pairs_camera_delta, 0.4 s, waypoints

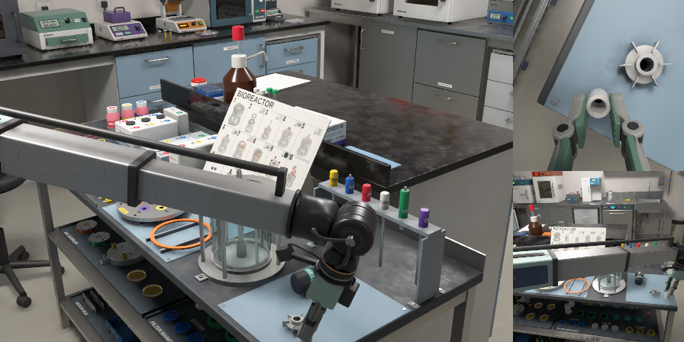R 94 282 1080, -28 83 48, 40 -35 84, 21. Base. Camera 1501, -2 -93 -38

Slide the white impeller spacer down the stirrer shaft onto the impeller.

position x=-11 y=-78 z=-3 rotation rx=+0.1 ry=+4.2 rz=+1.7 grip=-21
